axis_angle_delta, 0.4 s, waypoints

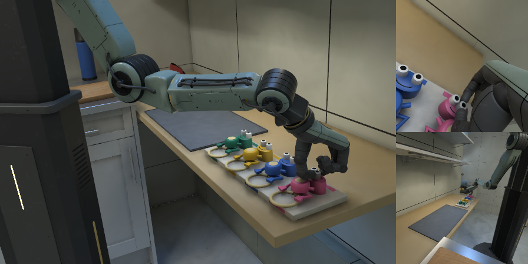R 58 -627 51, -1 1 -100, 58 -81 -2, 4, tips 22 39 128, 24 71 130, 8 52 89, -14 48 79. Base. Camera -778 -619 493, 89 29 -36, 28 -96 -8

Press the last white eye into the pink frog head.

position: 0.0 0.0 0.7; rotation: 0.03 0.00 1.00 0.5; gripper: 0.0; thumb: 0.1 0.9 -0.4; index: 0.2 -0.8 -0.4; middle: 0.0 0.0 -0.7; ring: 0.0 0.0 -0.6
base: 0.0 0.0 0.0
